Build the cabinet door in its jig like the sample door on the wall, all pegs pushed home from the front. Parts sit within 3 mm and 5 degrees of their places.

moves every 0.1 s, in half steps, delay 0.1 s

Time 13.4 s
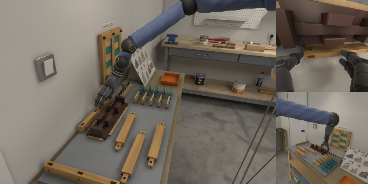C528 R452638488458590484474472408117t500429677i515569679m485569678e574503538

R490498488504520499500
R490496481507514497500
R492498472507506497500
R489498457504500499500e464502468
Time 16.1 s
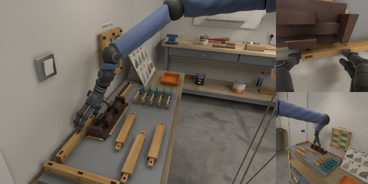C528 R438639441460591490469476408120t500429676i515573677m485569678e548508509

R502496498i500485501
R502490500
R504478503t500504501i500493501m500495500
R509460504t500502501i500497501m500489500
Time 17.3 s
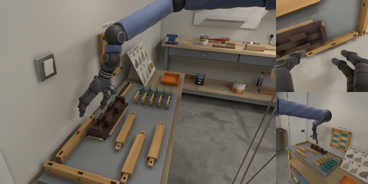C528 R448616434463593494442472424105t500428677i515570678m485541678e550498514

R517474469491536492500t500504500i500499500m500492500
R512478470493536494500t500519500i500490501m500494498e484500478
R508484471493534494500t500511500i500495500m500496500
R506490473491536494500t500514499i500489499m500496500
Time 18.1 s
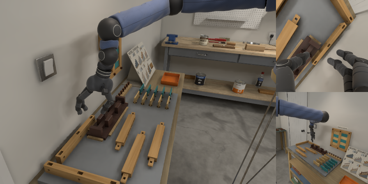C528 R451612424470595500409471470067t500451677i515554678m485528678e544502505

R484520480493536496500t500512500i500488500e481524461
R479528481495536497500t500512500i500488500e480528457
R477534481495536497500t500505500i500488500
R471538482496538497500t500506500i500488500
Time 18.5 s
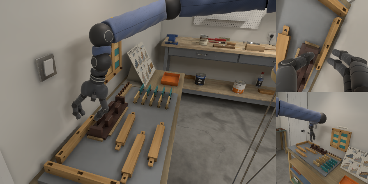C528 R446618420473596503404473497045t500466677i515539678m485528678e540507496

R468544485496536499500t500507498i500496499m500496499
R466548489496528499500t500502500i500499500m500500501
R470548496498522500500t500502500i500498500m500499500
R478534499t500508498i500491499m500494499
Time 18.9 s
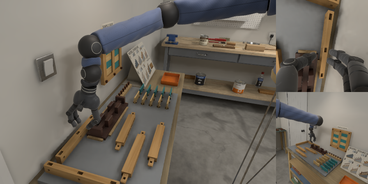C528 R439628418476597506405476521036t500471676i515532678m485527678e536515485

R488520500500504502500t500501500i500496500m500501500
R494506501t500498500i500498500
hold
hold
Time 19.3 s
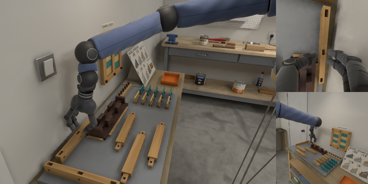C528 R436632418476597506406475525031t500473676i515527678m485526678e535519481

hold
R494502499
R488508498
R486516497
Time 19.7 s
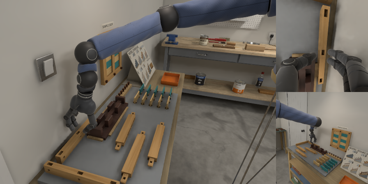C528 R435633418476597506406475525034t500471676i515527678m485527678e535519481

R491522496502500500500e493508474
R496528497
R500526498t500503500i500496500m500496500
R502522498m500495500
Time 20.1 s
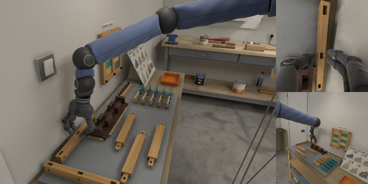C528 R433639418476597507406475525034t500471676i515527678m485527678e534521477

R500512498t500504500i500496500m500495500
R500504498t500504501i500496500m500495500
Ri500496500m500495500
Rt500504500i500496500m500499500
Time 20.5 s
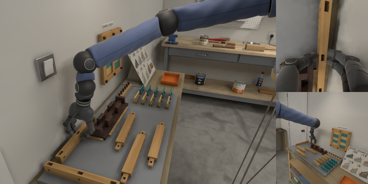C528 R433642418476597507406475525024t500476677i515522678m485522678e534523476

Rt500501500i500499500m500499500
Rt500509496i500494497m500492497
R502488498t500518492i500486495m500484494
R502476498t500525489i500481493m500480492
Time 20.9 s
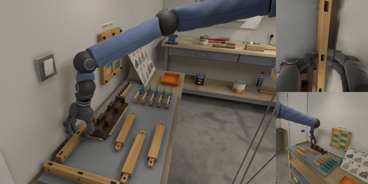C528 R433641418476597507406475525020t500478676i515521677m485520678e534523476

R502456498i500483494
R505440503
R518434520e503466533
R533438539i500483494e513466554
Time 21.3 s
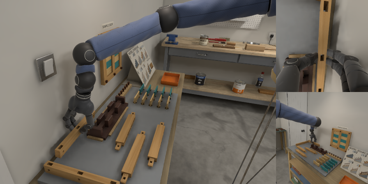C528 R434632419476597507407475525018t500479676i515519677m485519677e534519479

R546444563500502498500e527470575
R559454578498502498500e540478590
R566462587e551482598
R569470592e556486595
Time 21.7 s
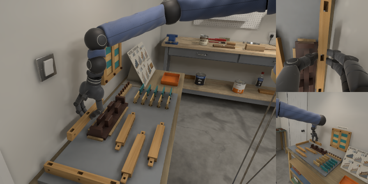C528 R445621434476597507407475526018t500479676i515519677m485519677e541512496

R571482592500502498500e561494590
R569490590e564498585
R563504581500502498500e559500571
R552516564e550506555
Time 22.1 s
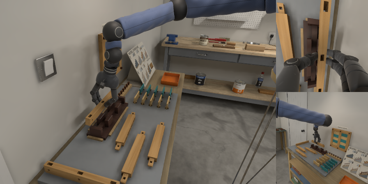C528 R459618453476597507407475527018t500479676i515519677m485519677e554509517

R533520539e534512534
R515516517e514512511
R504506501
hold
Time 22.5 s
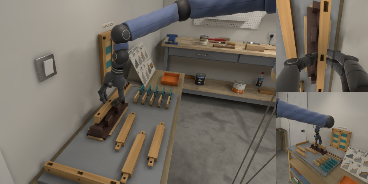C528 R465623461477597507407476527018t500479676i515519677m485519677e562511525

hold
hold
R502496498
hold
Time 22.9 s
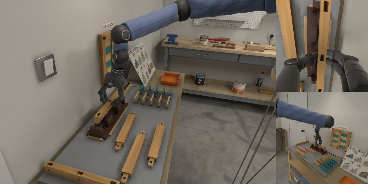C528 R465623461477597507407476527018t500479676i515519677m485519677e562511525

R500502498501500494500
R500508500500500488500
R498512500501500484500
R498512500501502484500
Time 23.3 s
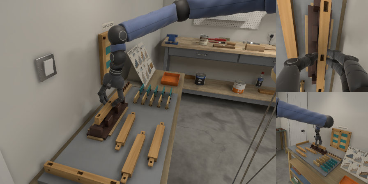C528 R465625462482598507406481527018t500479676i515519677m485519677e560511523

R497506493502502488500
R500502492501500494500
R500500490
R501502494498500502500
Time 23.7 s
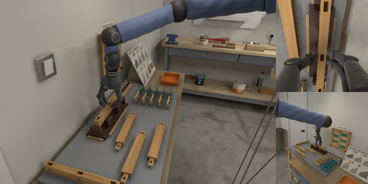C528 R465627461490599508405488527018t500479676i515519677m485519677e555512518

R500504498495500503500
R502508500495500503500
R504512503496500501500
R504516503496500501500t500517493i500487495m500486495
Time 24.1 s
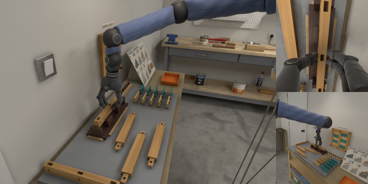C528 R464629461488599505405488528018t500479676i515519677m485519677e557513519

R502514502t500506498i500495499m500495499
R502512500t500499500i500501500m500501500
R502506500t500498500i500502500m500502500
Rt500497500i500503500m500503500
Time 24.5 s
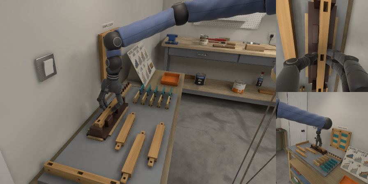C528 R464633461488599503405488528021t500477676i515521678m485521678e558516520

Rt500496500i500504500m500504500
Rt500495500i500505500m500505500
Rt500497500
R503494496t500497500i500504500m500504500
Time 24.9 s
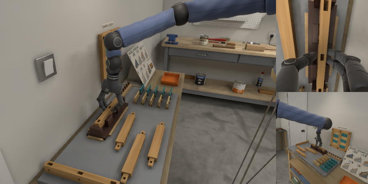C528 R465633462488599503405488528031t500472676i515525678m485525678e558516520

R503486496t500494500i500508500m500508500
R503474496t500497500i500504500m500504500
R510458492t500494500i500506500m500506500e499478506
R522446484498498498500m500504500e498472508
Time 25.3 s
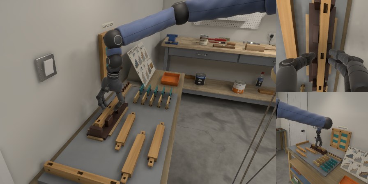C528 R465629461488599503405488528041t500468676i515531678m485531678e559515520

R543454468499496494500e498466508
R567476453498496491500e493462503
R579502443498496489500e496486499
R583524444498496489500e499514496
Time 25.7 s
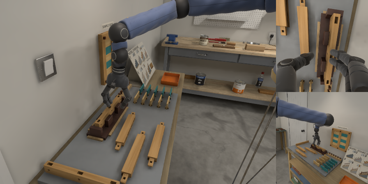C528 R474622456491600502404491526048t500464676i515534678m485535678e558507523

R573544452498496489500
R553550462498496491500
R534544474
R515530487
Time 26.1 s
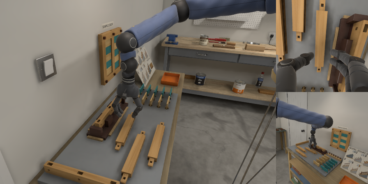C528 R489630446497600501403497523049t500464676i515535678m485535678e559512521

R505512495
hold
hold
R500510498
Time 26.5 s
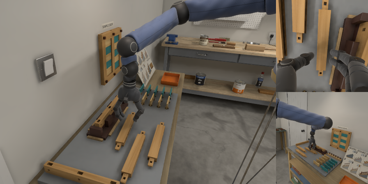C528 R491635444498600500403498523049t500464676i515535678m485535678e559515521

R501522496
R501532496502500500500
R500534498t500504500i500496500m500496500
R502530498m500495500
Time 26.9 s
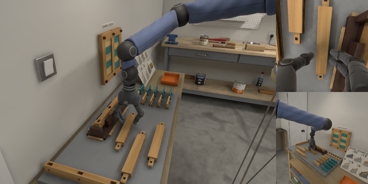C528 R490640444498600501403498523048t500464676i515535678m485535678e558517519

R502522498t500505500i500496500m500495500e501512496
R500510498t500504500i500496500m500495500e498502498
Rt500504500i500496500m500495500
Rt500499500i500496500m500495500
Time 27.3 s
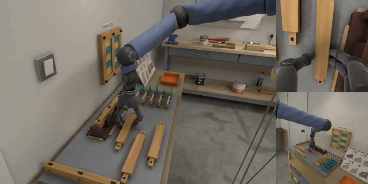C528 R490645444498600501403498523038t500469676i515530678m485529678e558520518

Rt500504499i500498499m500497499
R503496496t500514496i500491497m500491497
R503486496t500524492i500485495m500485495
R500472498t500525491i500482495m500481494
R500454500500500502500t500525490i500481494m500480493
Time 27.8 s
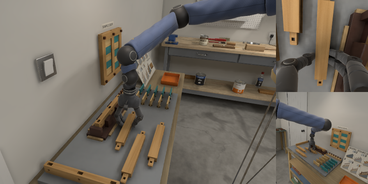C528 R490643444498600501403498523034t500471676i515528677m485528678e558519519

R502440502497504505500t500524491
R502438511493510515500
R504446519487516524500i500480494
R506458530483522533500e598500590
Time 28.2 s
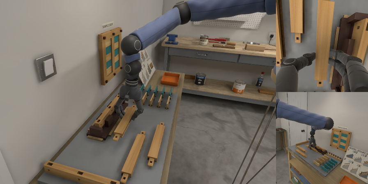C528 R490632446490599498404491528033t500472676i515528678m485528678e563515525

R507464536480528539500e619512594
R506466538475530542500e636522592
R504466538473532541500
R504464540473532541500
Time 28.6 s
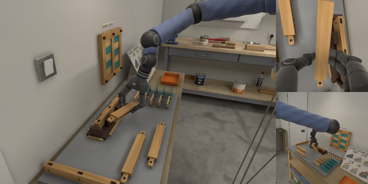C528 R491624454461591488418472549033t500472676i515528678m485528678e586516544

R504462542473532541500
R505462544473534539500
R505462544471536539500e625524538
R503464544471536539500
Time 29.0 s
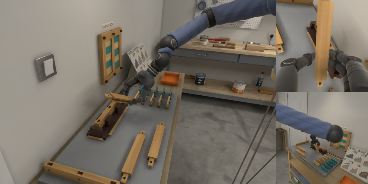C528 R490616462435574485442464573033t500472676i515528678m485527678e614522556

R503464544473534539500
R503464544473536539500
R504464542473536539500
R502466539475536540500
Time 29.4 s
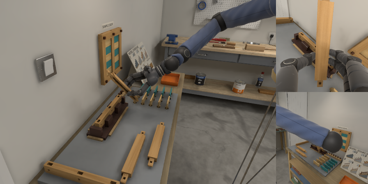C528 R490608472415551492474470591033t500472676i515528678m485527678e633528560

R502468537479536541500e524564481
R503472535479536541500
R501474535481534543500
R499476533483534543500
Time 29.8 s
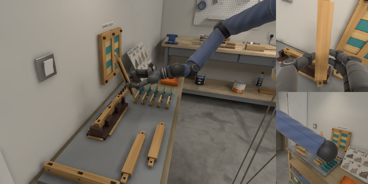C528 R490601481404527509504483598033t500472676i515528678m485527678e639540557

R496478530485534542500
R486488526489528534500
R473500521493520525500e464558456
R470506514497512514500e467532471
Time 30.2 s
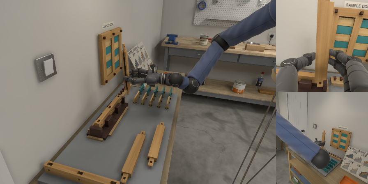C528 R487596488404503526526497596033t500472676i515528678m485527678e636558547

R474508507
R487506501
R498500500500502500500
hold
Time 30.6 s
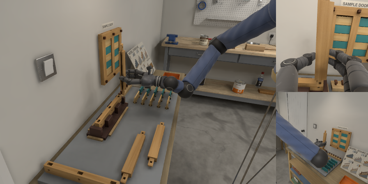C528 R483598490404500530530499596033t500472676i515528678m485527678e632562543

R501496496
hold
hold
R490500498502504502500
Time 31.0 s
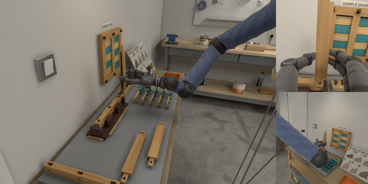C528 R483598490405500530530499595033t500472676i515528678m485527678e631563542

R480502500501508504500
R471506500501512504500
R471510500501514504500e476540460
R482514498e493540466
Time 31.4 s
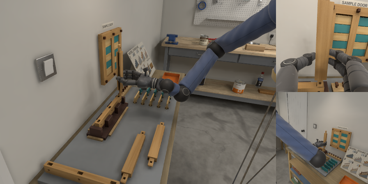C528 R478600491407498536536500593033t500472676i515528678m485527678e627567538

R494516499e508530479
R502516498500502500500e508516489
R503510496
R501506496
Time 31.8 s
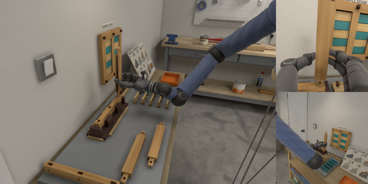C528 R476603491408497539539500592033t500472676i515528678m485527678e627574532

hold
hold
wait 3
R503494496
hold
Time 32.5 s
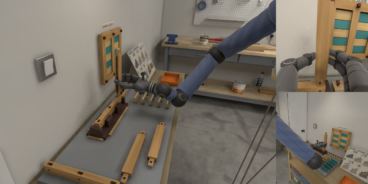C528 R476605491408497539539500592033t500472676i515528678m485527678e627575532

hold
hold
R500502498
R500512498
R503522496
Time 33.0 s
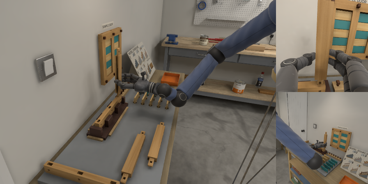C528 R476605491408497539539500592033t500472676i515528678m485527678e627575532

R503528496t500517494i500485495m500485496
R502524498t500506499i500495499m500495499
R500516498t500499500i500501500m500501500
R501506496t500498500i500502500m500502500
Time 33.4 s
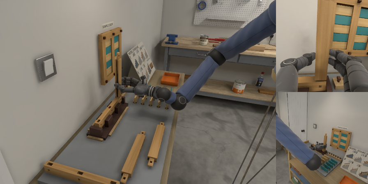C528 R476611491408497539539500592034t500471676i515528678m485528678e627577530

R503500496t500497500i500503500m500503500
Rt500497500i500504500m500504500
Rt500492500i500507500m500507500
Ri500506500
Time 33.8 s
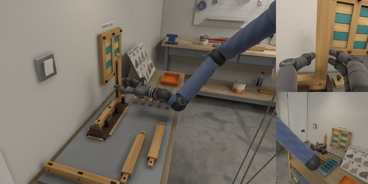C528 R476612491408497539539500592041t500468676i515531678m485531678e627578529

hold
Rm500502500
R505498497
R512498492e501496504
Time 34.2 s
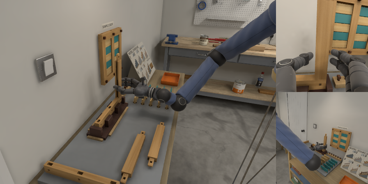C528 R476612491408497539539500592053t500461676i515537678m485537678e627578529

R528496485e516502503
R548492477500498500500e545516499
R560490468503494496500i500499500m500499500e558510508
R557486461504484491500t500505499i500496499m500496499e550476535
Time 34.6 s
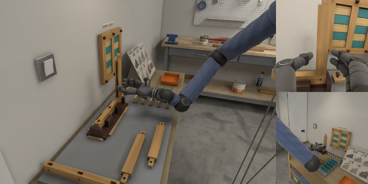C528 R482612489408497539539500592054t500461676i515537678m485537678e632579529

R540490455506472483500t500501500i500499500m500499500
R522498452507462475500t500506499i500495499m500495499
R513506446508454469500t500500501i500499500m500499500
R510510441511450466500i500501500m500500501
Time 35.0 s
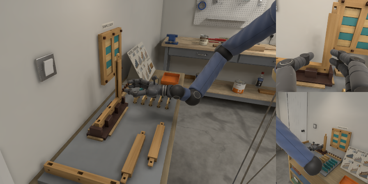C528 R491611479403508521521493598049t500464676i515535678m485535678e641570539

R512512435513450466500i500502501m500502501e506390569
R513512429517450467500e492400556
R512514423519450467500e479416541
R513518417521452468500e464432527
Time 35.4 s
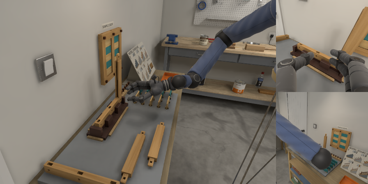C528 R493614465405530490484482597049t500463677i515535678m485535678e642551552

R513518409525454468500e444446515
R512520402529456467500e422458502
R513520400532460466500e400466489
R512518402532464466500e379470475
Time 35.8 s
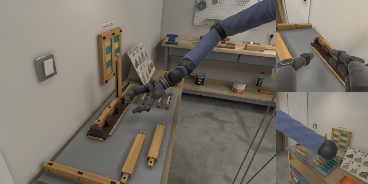C528 R496620445421553470450472582049t500463677i515535678m485535678e630541554

R512516404534466464500e357468462
R507514416534470464500e344466447
R505510426534474464500e337462431
R506510434532478464500e339462417
